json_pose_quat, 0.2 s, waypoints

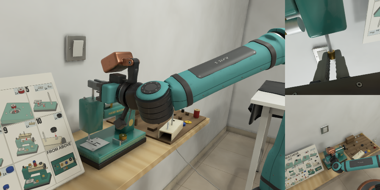R 528 402 239, 100 1 0, -1 100 0, 13. Base. Camera -19 846 405, 61 -75 -27, -76 -65 7
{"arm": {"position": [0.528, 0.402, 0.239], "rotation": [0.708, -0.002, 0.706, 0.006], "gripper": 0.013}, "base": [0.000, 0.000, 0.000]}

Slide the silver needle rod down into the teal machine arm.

{"arm": {"position": [0.528, 0.403, 0.214], "rotation": [0.705, -0.005, 0.709, 0.002], "gripper": 0.007}}
